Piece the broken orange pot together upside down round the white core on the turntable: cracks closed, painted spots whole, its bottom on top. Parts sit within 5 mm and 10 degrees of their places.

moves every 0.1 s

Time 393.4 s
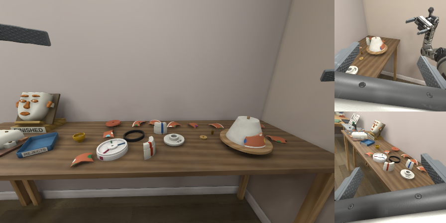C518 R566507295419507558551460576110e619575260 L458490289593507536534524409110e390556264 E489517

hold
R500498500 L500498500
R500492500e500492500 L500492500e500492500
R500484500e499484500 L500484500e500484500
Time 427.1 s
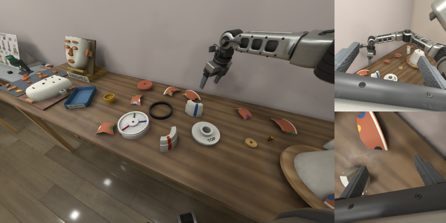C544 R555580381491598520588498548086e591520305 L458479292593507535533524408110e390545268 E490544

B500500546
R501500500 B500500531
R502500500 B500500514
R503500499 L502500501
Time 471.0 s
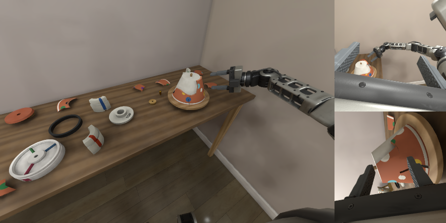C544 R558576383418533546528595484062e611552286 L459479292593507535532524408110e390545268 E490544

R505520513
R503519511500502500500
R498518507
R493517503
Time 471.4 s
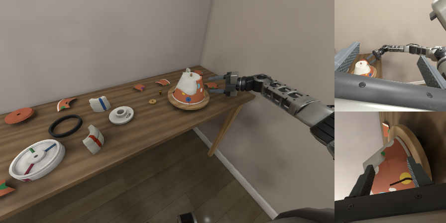C544 R558585387419532548528595483062e606556289 L459479292593507535532524408110e390545268 E490544

R493514501
R495511499
R499506496
R499503492
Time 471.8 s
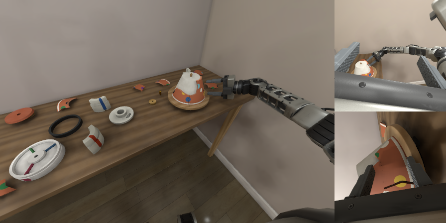C544 R556588387419532549528595484061e605558289 L459479292593507535532524408110e390545269 E490544

R498503486
R497503480
R494503475
R492503473
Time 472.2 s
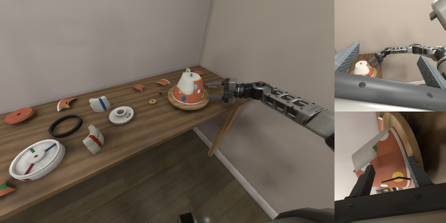C544 R555588378419532549528595484061e611558283 L459479292593507535532524408110e390545269 E490544

R489504473
R486504474
R483504475
R481504477499499499500
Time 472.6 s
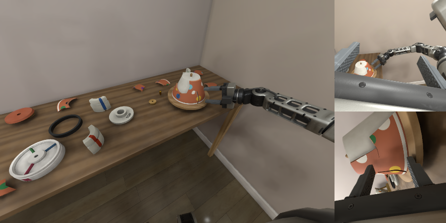C544 R548588368419532549527595484061e617556276 L459479292593507535532524408110e390545269 E490544

R482504481
R484504484
R488504489
R492503492
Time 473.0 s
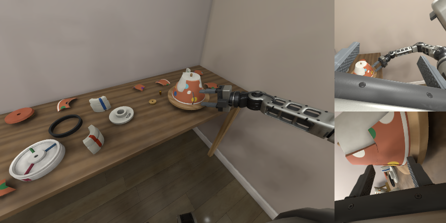C544 R542588364419532549528595485061e618554274 L459479292593507535532524408110e391545269 E490544

R497498494
R501492492
R506480487
R509474483
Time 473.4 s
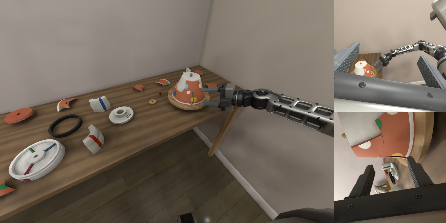C544 R543582359419533549528595484062e621550271 L459479292593507535532524408110e390545268 E490544

R506482487
hold
hold
hold
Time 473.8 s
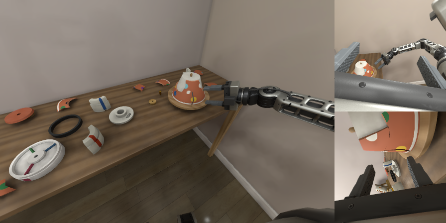C544 R544579357419533548528594484062e623546268 L459479292593507535532524408110e390545268 E490544

R500499500
hold
R504498500500500498519 L504507505498499502460
R512496499501500496500 L510519513495497505460
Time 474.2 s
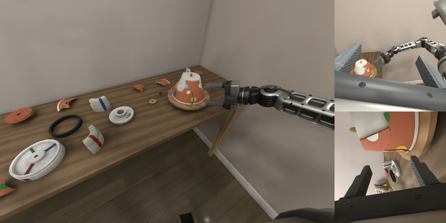C544 R546578357419534548530594484081e623546268 L460481294593510536533522408089e390545268 E490544

R517496500502499494500 L516530520492495508460
R517499501502499494500 L520537525490494510460
R515503504503498495500 L522541528490494511460
R512507507505497497500 L522542529490494511466
